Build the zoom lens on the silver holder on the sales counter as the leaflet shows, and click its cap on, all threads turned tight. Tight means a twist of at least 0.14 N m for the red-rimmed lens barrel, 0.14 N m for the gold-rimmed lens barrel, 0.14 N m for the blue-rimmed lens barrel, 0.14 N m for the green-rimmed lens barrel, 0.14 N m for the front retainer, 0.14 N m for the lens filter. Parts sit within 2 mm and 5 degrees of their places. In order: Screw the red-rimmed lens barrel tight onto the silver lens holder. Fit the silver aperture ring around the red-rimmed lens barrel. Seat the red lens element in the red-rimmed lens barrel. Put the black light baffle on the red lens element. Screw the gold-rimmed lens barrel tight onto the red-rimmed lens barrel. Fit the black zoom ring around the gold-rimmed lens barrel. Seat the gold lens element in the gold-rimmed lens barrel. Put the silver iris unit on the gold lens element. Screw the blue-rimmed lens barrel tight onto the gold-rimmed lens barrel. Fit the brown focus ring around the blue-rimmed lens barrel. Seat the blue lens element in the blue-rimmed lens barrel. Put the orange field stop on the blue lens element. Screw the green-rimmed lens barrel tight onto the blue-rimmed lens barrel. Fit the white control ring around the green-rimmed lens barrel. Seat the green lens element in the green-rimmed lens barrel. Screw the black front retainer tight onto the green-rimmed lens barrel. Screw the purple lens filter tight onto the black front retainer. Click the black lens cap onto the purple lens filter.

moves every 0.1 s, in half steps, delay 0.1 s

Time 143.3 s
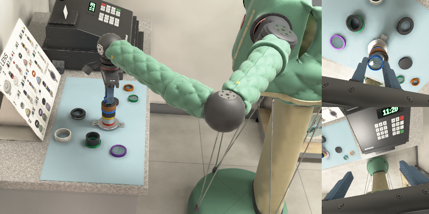C536 R489688740500600500504500600110e544656851 L479771622500600499476501597035e567708530

hold
hold
hold
hold
L501500502
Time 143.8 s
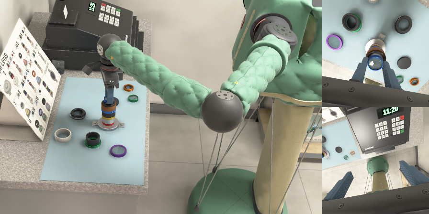C536 R490687739500600500504500600110e544656852 L479772622500600500476500597035e566708531

L501504502
L503506503
L503506503
L502506501
L501504502
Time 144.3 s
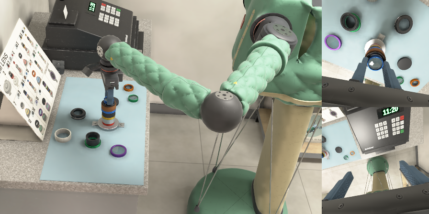C536 R490687740500600500504500600110e544656852 L479774623500600500476500597035e566709531

L503502503
L503498503
hold
hold
L501498502500500500521
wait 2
